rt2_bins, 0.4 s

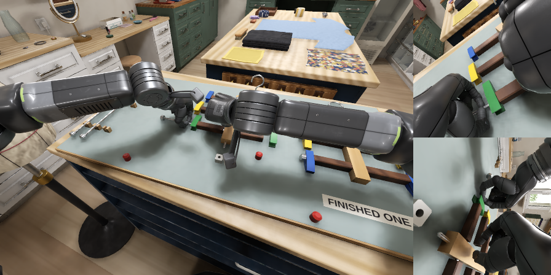R 562 17 55, 66 -25 -71, 36 93 0, 4, tips 15 33 124, 16 60 126, 6 44 74, -10 40 66, -21 39 60. L 568 143 17, -1 -5 -100, -99 16 1, 0, tips 17 -39 106, 19 -52 108, 7 -45 63, -10 -43 56, -22 -42 51. Base. Camera 159 13 390, 69 11 -72, 14 -99 -2

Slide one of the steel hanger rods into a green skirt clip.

0 128 128 128 128 128 128 246 128 128 128 128 128 128 128 128 128 128 128 128 128 128 128 127 126 127 128 128 128 254 128 128 129 128 128 127 128 128 128 128 128 128 128 128 128 128 128 128
